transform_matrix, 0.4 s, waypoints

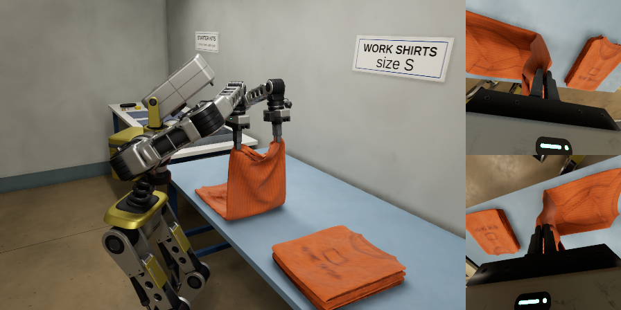R 323 84 319, 7 -6 -100, -68 72 -9, 5. L 453 220 320, 13 -12 -98, 74 -65 18, 5. Base. Camera 628 -1088 724, -25 91 -34, 96 27 2
right matrix: -0.727 -0.684 0.067 0.323 -0.687 0.724 -0.062 0.084 -0.007 -0.091 -0.996 0.319; gripper: 0.005
left matrix: 0.664 0.736 0.129 0.453 0.748 -0.653 -0.122 0.220 -0.005 0.178 -0.984 0.320; gripper: 0.005
base: 0.000 0.000 0.000

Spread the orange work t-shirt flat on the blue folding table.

right matrix: -0.726 -0.684 0.067 0.324 -0.688 0.723 -0.062 0.084 -0.006 -0.091 -0.996 0.319; gripper: 0.002
left matrix: 0.664 0.737 0.129 0.453 0.748 -0.653 -0.122 0.221 -0.005 0.178 -0.984 0.318; gripper: 0.007
